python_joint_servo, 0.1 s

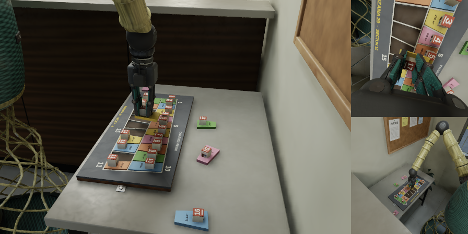R joints 137 30 19 127 -73 -38 -4, 573 -229 88, -1 -1 -100, 92 -40 0, 23. Torso joints 662. Base. Camera 457 -1090 541, 22 84 -49, 97 -24 1
arm.servo_j([2.383, 0.531, 0.338, 2.224, -1.267, -0.657, -0.065])
arm.gripper.move(0.023)
torso.move(0.662)
base.move(0.000, 0.000, 0.000)

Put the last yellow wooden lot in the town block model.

arm.servo_j([2.344, 0.445, 0.391, 2.238, -1.287, -0.610, 0.045])
arm.gripper.move(0.000)
